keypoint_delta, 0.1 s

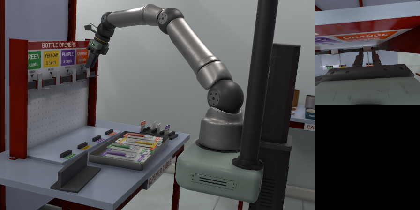R -296 183 1747, -39 91 14, 33 -1 95, 25. Base. Camera 1279, 1 19 98, 100 -7 0

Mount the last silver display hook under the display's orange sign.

R500508500507500524491500477 B500500500
